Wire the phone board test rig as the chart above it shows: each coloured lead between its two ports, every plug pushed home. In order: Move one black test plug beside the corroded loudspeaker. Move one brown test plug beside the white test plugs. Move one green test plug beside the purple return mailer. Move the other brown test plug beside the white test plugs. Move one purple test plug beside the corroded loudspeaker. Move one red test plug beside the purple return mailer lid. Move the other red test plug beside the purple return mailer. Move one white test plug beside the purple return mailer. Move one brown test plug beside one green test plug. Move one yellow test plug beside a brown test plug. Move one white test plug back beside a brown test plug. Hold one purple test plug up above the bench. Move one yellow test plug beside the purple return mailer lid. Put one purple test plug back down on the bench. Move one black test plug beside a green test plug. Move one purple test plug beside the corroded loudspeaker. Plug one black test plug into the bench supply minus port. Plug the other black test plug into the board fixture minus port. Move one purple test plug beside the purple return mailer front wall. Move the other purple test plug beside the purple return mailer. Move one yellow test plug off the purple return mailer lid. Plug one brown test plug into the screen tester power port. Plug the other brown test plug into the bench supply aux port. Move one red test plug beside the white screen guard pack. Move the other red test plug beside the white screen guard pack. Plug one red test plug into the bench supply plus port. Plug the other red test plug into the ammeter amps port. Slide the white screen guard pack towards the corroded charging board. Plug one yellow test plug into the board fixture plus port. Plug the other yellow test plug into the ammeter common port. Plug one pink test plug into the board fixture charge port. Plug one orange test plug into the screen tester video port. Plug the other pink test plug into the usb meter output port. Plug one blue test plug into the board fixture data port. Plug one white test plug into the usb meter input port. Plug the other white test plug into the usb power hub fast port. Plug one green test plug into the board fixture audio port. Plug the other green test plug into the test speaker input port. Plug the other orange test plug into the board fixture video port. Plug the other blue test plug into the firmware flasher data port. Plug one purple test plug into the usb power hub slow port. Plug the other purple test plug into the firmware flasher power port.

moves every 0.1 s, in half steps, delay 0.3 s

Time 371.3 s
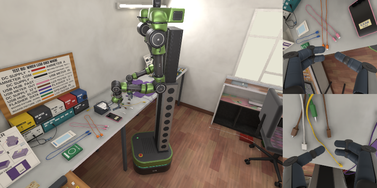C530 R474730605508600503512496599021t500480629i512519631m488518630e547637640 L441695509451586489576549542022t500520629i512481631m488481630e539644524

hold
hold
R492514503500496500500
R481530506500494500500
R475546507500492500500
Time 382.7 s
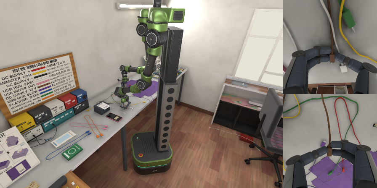C530 R452717648485599504461490591006t500487627i512510629m488510630e527643620 L462743583502600493574503568007t500518626i512494629m488494630e509643533

hold
L501500496
L501488496
L497476494
L489462489500498502500
L471450478503498504500
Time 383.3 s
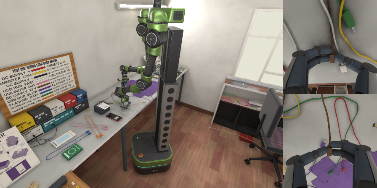C530 R452718648485599504461490591006t500487627i512510629m488510630e527643620 L462743583502600493574503568006t500518626i512495629m488495630e509643533

L454440468505496505500
L442428466505496505500
L437418474
L440412484
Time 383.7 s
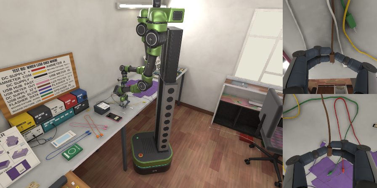C530 R452717648485599504461490591006t500487627i512510629m488510630e527643620 L459738581501600494573504568006t500518627i512495629m488495630e512644531

L440408492500500502500
L442406497
L444404499
L443406501500502502500
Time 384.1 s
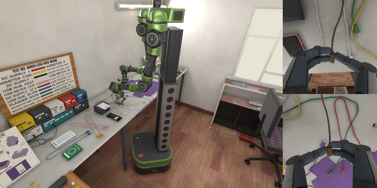C530 R452717648485599504461490591006t500487627i512510629m488510630e527643620 L449725577499600496572503570006t500518627i512495629m488495630e511644529

L441406503502504502500
L439408502501506504500
L439412504503506506500
L449426506501506506500
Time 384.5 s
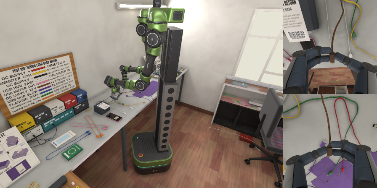C530 R452717648485599504461490591006t500487627i512510629m488510630e527643620 L439709577498600496572504569006t500518627i512495629m488495630e507643531

L461442505501506504500
L477464503
hold
hold
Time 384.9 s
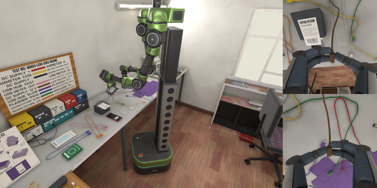C530 R452718648485599504461490591006t500487627i512510629m488510630e527643620 L430696578495600498574505567006t500518627i512495629m488495630e500641533

hold
hold
hold
hold
hold
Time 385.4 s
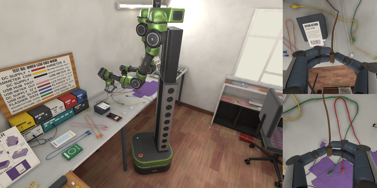C530 R452718648485599504461490591006t500487627i512510629m488510630e527643620 L427693578495600498575506566006t500518627i512495629m488495630e497640534

L504498499
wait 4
L509482495505500507500
L515464490508498515500
L526438483513498524500
L535418476518498533500
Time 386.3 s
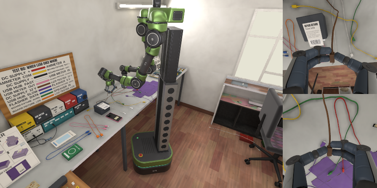C530 R452718648485599504461490591006t500487627i512510629m488510630e527643620 L428692578494600498575506566006t500518627i512495629m488495630e497640534

L542400473521500537500
R502496496 L544392469523500541500
R500488484502494498500 L544390471523500541500
R496476465504486499500 L540394475521502539500
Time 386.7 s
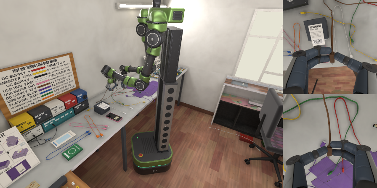C530 R452718648485599504461490591006t500487627i512510629m488510630e527643620 L430685576484599504574510567006t500518627i512495629m488495630e506642530

R490460440504476501500 L529410481516502532500
R482446419501468504500 L518430488511500524500
R475434398499458508500 L507452491506500517500
R473426384498452514500 L504468488502502514500
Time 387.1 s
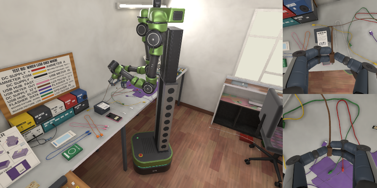C530 R452715645486599505457489590006t500487627i512510629m488510630e528643621 L437665572460590518571518568006t500518627i512495629m488495630e521645524

R480420372495448520500 L501472478497504520500
R491416368495448526500 L500466466493506525500
R507414370490448529500 L500456452487508535500
R516414373488450531500 L502452440483510540500
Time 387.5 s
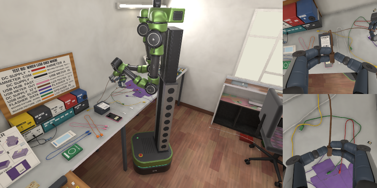C530 R447705629480598502438486577005t500487627i512510629m488510630e532642625 L438657570451584521569523569006t500518627i512495629m488495630e526645522

R520414376486450532500 L503478430475514537500
R516414377484450534500 L504508420468518532500
R510416378482450534500 L503532412458522527500
R503416381480450534500 L504540406453526524500
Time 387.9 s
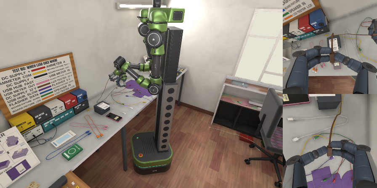C530 R447691607466594491422477558005t500487627i512510629m488510630e537641633 L437650562437575518566540563006t500518627i512495629m488495630e531645520

R500422387480454530500 L505538402447530521500
R499430397483458526500 L505534400443534521500
R501444417488466519500 L503524400439538518500
R500458439490474513500 L499516399436542514500
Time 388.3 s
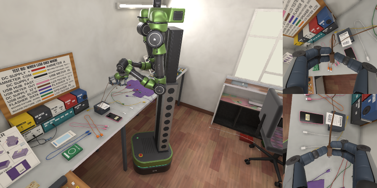C530 R448677587455584472414466537005t500487627i512510629m488510630e537640641 L437654548427568511565563543006t500518627i512495629m488495630e541644518

R501474464 L495506399432544509500
L491496398429546505500
R501496494498496500500 L487486396429546501500
L483476395428544497500
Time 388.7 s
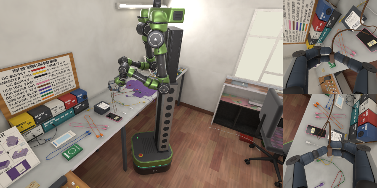C530 R448668574453577458412459524005t500487627i512510629m488510630e531642643 L437658531422563507563578505006t500518627i512495629m488495630e548643519

L480464393430540493500
L476454390431536489500
L476444390433530485500
L478438390438526484500
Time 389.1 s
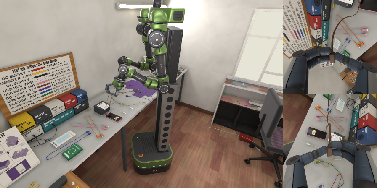C530 R448668572453576456412459522005t500487627i512510629m488510630e530642642 L435657516423563503558573465006t500518627i512495629m488495630e547643522

L481430395442520482500
L485428399446514481500
L488426408452510482500
L491430416460506483500
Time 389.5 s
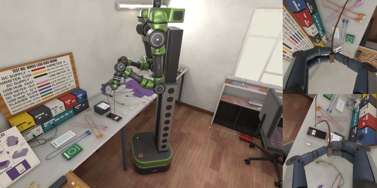C530 R448668572454577455411459522005t500487627i512510629m488510630e530642642 L431648496428569492551546428006t500518627i512495629m488495630e538645523

L493450431468504482500
L494472441476502481500
L495492457482500482500
L498502471488500486500
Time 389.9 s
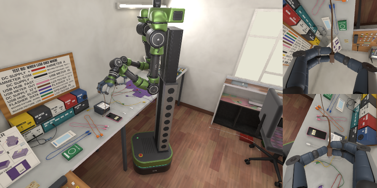C530 R448668572454577455411459522005t500487627i512510629m488510630e530642642 L429637481434572479550521416006t500518627i512495629m488495630e526645521

L500512486
L503520494
L502526498
L502526500
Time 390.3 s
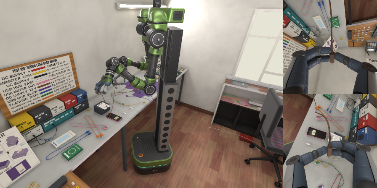C530 R448668572454577455411459522005t500487627i512510629m488510630e530642642 L428635474441576472551507414006t500518627i512495629m488495630e518645520

L502520500
hold
hold
hold
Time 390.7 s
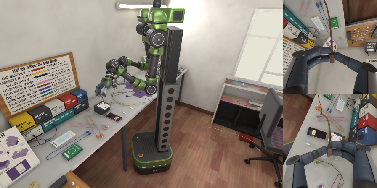C530 R448668572454577455411459522005t500487627i512510629m488510630e530642642 L428639473442576471551506414006t500518627i512495629m488495630e520645520

hold
hold
hold
R504498502 L504496502
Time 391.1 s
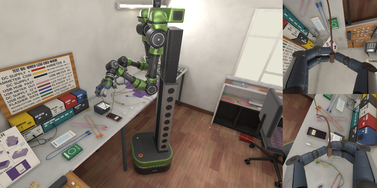C530 R448668572454577455411459522005t500487627i512510629m488510630e530642642 L428640473442576471551506414006t500518627i512495629m488495630e521645520

hold
L504496502500500498500
hold
hold
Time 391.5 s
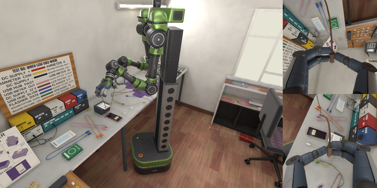C530 R448668573454577455411459522005t500487627i512510629m488510630e530642642 L428640473442576471551506414006t500518627i512495629m488495630e521645520

hold
hold
hold
hold
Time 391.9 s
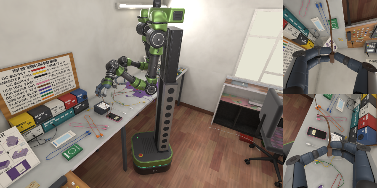C530 R448668573454577455411459522005t500487627i512510629m488510630e530642642 L428640473443577471551506414006t500518627i512495629m488495630e521645520

hold
hold
hold
hold
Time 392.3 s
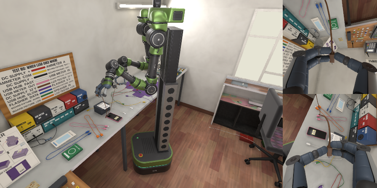C530 R448668573454577455411459522005t500487627i512510629m488510630e530642642 L429640473443577471551506414006t500518627i512495629m488495630e521645520

hold
hold
hold
hold
